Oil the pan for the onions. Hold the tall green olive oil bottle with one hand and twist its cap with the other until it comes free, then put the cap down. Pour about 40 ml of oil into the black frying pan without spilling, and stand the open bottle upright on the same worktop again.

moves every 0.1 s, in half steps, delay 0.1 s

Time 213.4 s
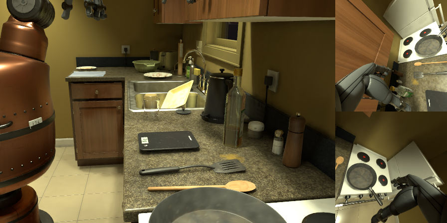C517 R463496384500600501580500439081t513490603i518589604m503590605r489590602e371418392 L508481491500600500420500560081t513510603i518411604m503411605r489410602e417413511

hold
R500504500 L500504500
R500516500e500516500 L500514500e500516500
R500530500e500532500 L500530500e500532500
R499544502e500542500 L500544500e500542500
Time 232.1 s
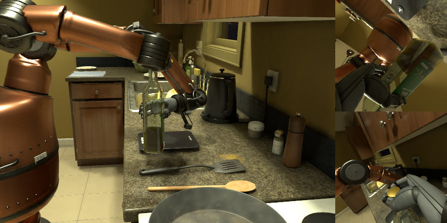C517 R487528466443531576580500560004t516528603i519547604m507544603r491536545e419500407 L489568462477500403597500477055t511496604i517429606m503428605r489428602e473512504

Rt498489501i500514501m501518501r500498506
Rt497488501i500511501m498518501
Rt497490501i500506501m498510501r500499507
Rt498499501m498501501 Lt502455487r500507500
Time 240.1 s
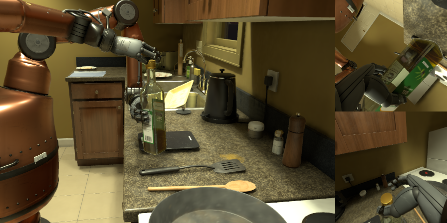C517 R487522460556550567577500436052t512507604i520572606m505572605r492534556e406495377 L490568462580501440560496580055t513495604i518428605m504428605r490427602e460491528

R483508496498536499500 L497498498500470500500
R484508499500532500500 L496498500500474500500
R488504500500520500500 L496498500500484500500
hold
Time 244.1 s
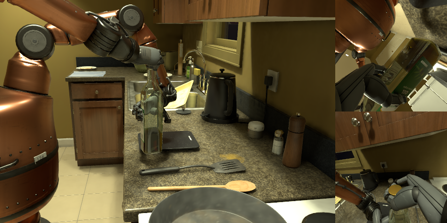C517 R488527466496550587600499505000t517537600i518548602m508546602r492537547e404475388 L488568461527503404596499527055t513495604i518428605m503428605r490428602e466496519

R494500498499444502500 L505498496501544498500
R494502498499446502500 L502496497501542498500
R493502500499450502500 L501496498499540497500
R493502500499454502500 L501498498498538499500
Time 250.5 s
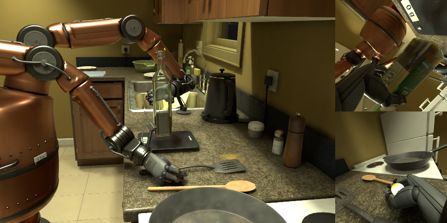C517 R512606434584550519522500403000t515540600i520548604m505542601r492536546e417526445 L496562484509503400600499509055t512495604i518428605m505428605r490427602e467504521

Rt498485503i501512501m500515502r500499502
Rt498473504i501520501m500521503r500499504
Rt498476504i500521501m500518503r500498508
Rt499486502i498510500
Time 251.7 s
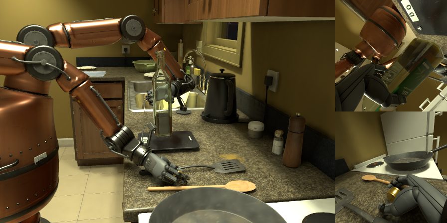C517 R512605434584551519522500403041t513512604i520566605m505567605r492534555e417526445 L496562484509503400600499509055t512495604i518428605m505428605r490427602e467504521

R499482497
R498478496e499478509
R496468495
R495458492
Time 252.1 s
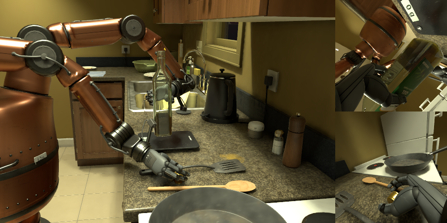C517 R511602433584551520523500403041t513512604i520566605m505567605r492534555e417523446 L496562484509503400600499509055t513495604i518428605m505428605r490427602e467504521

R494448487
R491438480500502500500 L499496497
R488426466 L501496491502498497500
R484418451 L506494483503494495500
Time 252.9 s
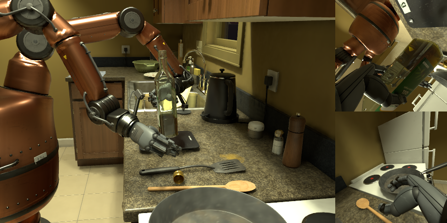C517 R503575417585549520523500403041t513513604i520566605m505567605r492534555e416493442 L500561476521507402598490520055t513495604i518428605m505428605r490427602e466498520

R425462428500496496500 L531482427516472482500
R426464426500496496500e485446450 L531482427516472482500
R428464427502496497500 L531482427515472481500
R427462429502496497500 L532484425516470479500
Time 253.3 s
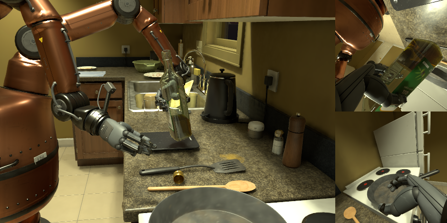C517 R487567402585547523526500403041t513513604i520566605m505567605r492534555e413479431 L507558460541514410589474537055t513495604i518428605m505428605r490427602e464485516

R427462429500496496500 L532484425516470482500
R425462428e476460442 L532484425516472482500
R425462428499498497500e471462441 L531488427516472479500
R430464431500496496500e470466440 L529496433516470479500
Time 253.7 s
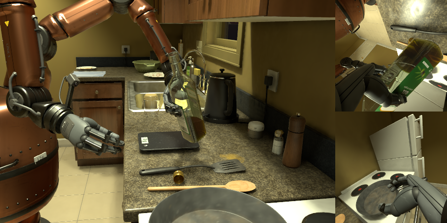C517 R472558387586544525528500404041t513513604i520566605m505567605r492534555e408469418 L515556444562517423575457551055t514495604i518428605m505428605r490427602e461476510

R443472444 L526504434516470482500
R458480461501498498500 L525510435516472482500
R479488481 L524516441514474483500
R493496493 L520520446514474483500
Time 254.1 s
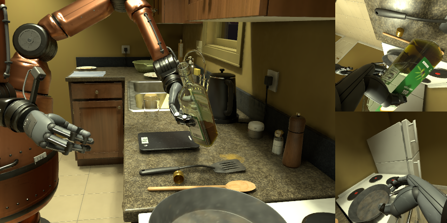C517 R461553376586542527530500405041t513513604i520566605m505567605r492534555e402463407 L522557431579515440556442559055t514495604i518428605m505428605r490427602e462474504

L519522445515476484500e514508430
L521522442515474484500e508498391
L526520438515472481500
L526520438516472479500
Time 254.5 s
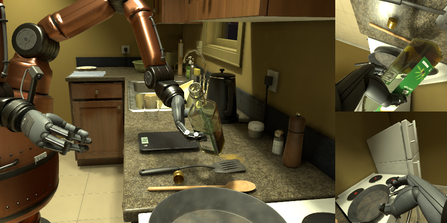C517 R461553376586543527530500405041t513513604i520566605m505567605r492534555e401463406 L527563420590510457537430561055t514495604i518428605m505428605r490427602e465477490

R499498502 L525522447517474480500
L523520457522476481500
L520518473525482483500
L514514490529490485500
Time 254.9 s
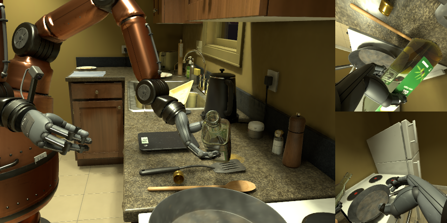C517 R461553376586543527530500405041t513513604i520566605m505567605r492534555e401463406 L532568410597503475517418555055t514495604i518428605m504428605r490427602e462480464

L510514507532494487500e465510425
L506514516535498489500e459510424
L504510517533500490500e457510430
L503504514530500491500e460514436
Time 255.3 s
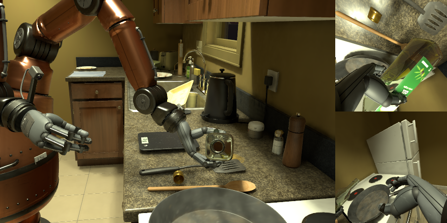C517 R461553376586543527530500405041t513513604i520566605m505567605r492534555e401463406 L534572412598501478508406534055t514495604i518428605m504428605r490427602e455482448

L502502511526498493500e461516442
L502500508522498495500e461516449
L501498506519500496500
L500496504517500496500e471516464
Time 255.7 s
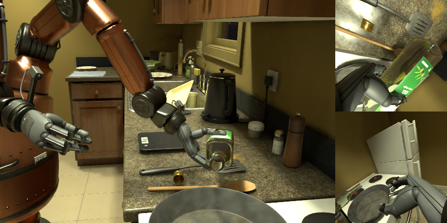C517 R461553376586543527530500405041t513513604i520566605m505567605r492534555e401463406 L535573414598500479504402517055t514495604i518428605m504428605r490427602e447485436

L501496503512500496500
L499496502507500497500
L499496502t502456487m499515497r501508500
L497498501503500499500t504452485i499529494m499517497r500507500
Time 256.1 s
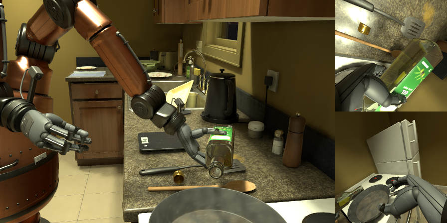C517 R461553376586543527530500405041t513513604i520566605m505567605r492534555e401463406 L535573414598500478502400510055t513495604i518428605m504427605r490427602e442488431

Lt504451484i499530493m500519496
hold
hold
hold
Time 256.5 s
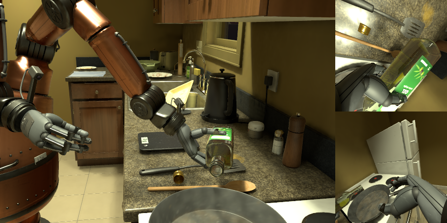C517 R461553376586542527530500405041t513513604i520566605m505567605r492534555e401463406 L535573414598500478502400509055t515495604i517428605m503428605r489428602e442488430

hold
L500498504
hold
hold
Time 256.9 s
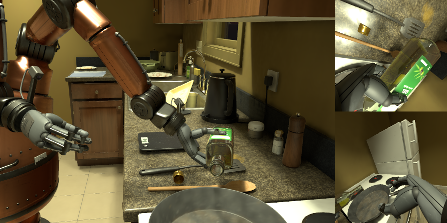C517 R461553376586543527530500405041t513513604i520566605m505567605r492534555e401463406 L535573415598500478502400509055t515495604i517428605m503428605r489428602e442488430

hold
hold
hold
hold
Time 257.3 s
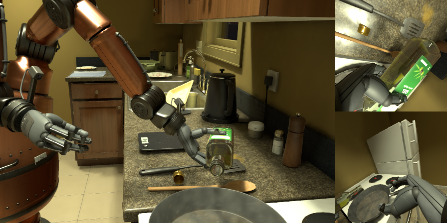C517 R461553376586543527530500405041t513513604i520566605m505567605r492534555e401463406 L535573415598500478502400509055t515495604i517428605m503428605r489428602e442488430

hold
hold
hold
hold
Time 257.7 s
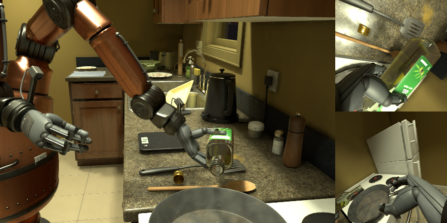C517 R461553376586543527530500405041t513513604i520566605m505567605r492534555e401463406 L535573415598500478502400509055t515495604i517428605m503428605r489428602e442488430

hold
hold
hold
hold
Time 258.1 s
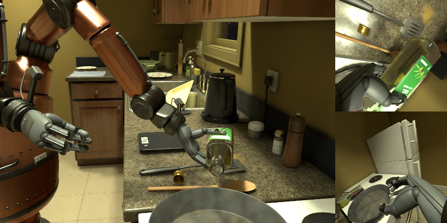C517 R461553376586543527530500405041t513513604i520566605m505567605r492534555e401463406 L535573415598500478502400509055t515495604i517428605m503428605r489428602e442488430

L497496501504500500500
L497494501508500498500
L494494501511500498500e474512474
L493496500514500497500
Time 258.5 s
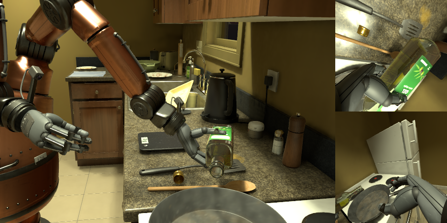C517 R461553376586543527530500405041t513513604i520566605m505567605r492534555e401463406 L535573415598500478501400505055t515495604i517428605m503428605r489428602e441488429

L494496501514500497500
L496494502514498497500
L497488501512498496500
L497486501509500497500
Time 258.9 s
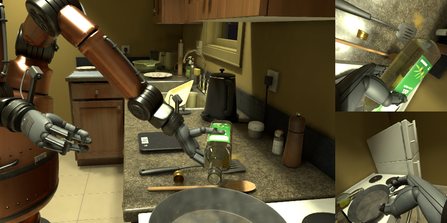C517 R461553376586543527530500405041t513513604i520566605m505567605r492534555e401463406 L534573415598500479499400495055t515495604i517428605m503428605r489428602e435492424

L498486499508500498500
L497488501506500499500
L497492501503500499500
hold
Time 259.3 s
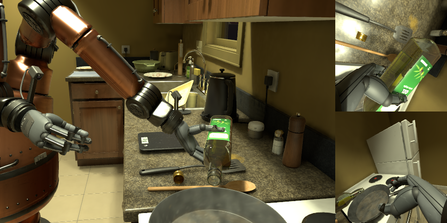C517 R461553376586543527530500405041t513513604i520566605m505567605r492534555e401463406 L534570415598500479498401490055t515495604i517428605m503428605r489428602e432493421

hold
hold
hold
hold
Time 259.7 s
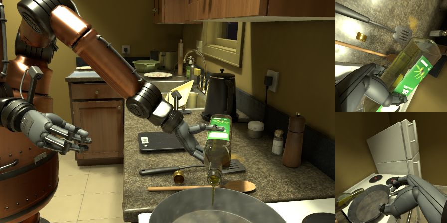C517 R461553376586543527530500405041t513513604i520566605m505567605r492534555e401463406 L534570415598500479498401489055t515495604i517428605m503428605r489428602e432492421

hold
hold
hold
hold
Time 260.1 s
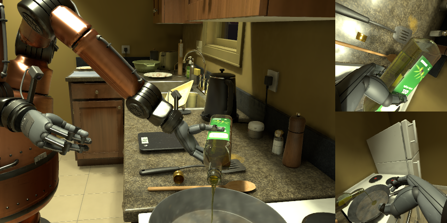C517 R461553376586543527530500405041t513513604i520566605m505567605r492534555e401463406 L534570415598500479498401489055t515495604i517428605m503428605r489428602e432493421

hold
hold
hold
hold
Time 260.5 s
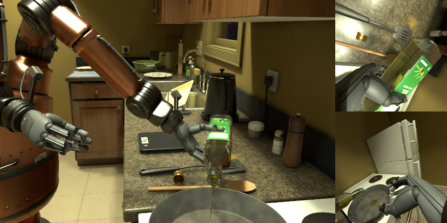C517 R461553376586543527530500405041t513513604i520566605m505567605r492534555e401463406 L534570415598500479498401489055t515495604i517428605m503428605r489428602e432492421

hold
hold
hold
hold
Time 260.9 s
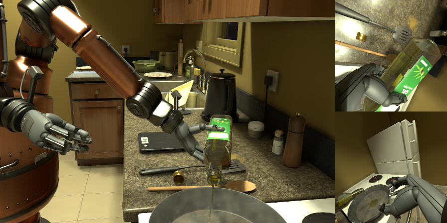C517 R461553376586543527530500405041t513513604i520566605m505567605r492534555e401463406 L534570415598500479498401489055t515495604i517428605m503428605r489428602e432492421

hold
hold
hold
hold
